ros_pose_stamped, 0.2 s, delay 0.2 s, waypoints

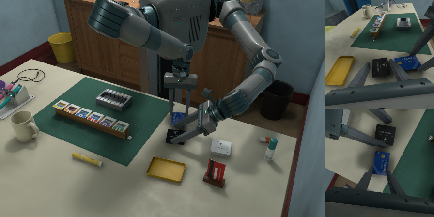R 413 -211 17, 14 -10 -98, -60 -80 0, 53. L 525 -292 25, -46 -61 -64, -80 60 0, 74. Camera 1205 -728 787, -68 38 -62, 49 87 0
right_pose: {position: {x: 0.4128, y: -0.2108, z: 0.0165}, orientation: {x: 0.945, y: -0.314, z: 0.085, w: 0.027}}
right_gripper: {position: 0.0531}
left_pose: {position: {x: 0.5247, y: -0.2924, z: 0.0252}, orientation: {x: 0.404, y: -0.812, z: 0.189, w: 0.377}}
left_gripper: {position: 0.0740}

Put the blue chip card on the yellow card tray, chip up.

right_pose: {position: {x: 0.4129, y: -0.2113, z: 0.0176}, orientation: {x: 0.946, y: -0.313, z: 0.082, w: 0.030}}
right_gripper: {position: 0.0482}
left_pose: {position: {x: 0.5258, y: -0.2905, z: 0.0285}, orientation: {x: 0.403, y: -0.813, z: 0.186, w: 0.376}}
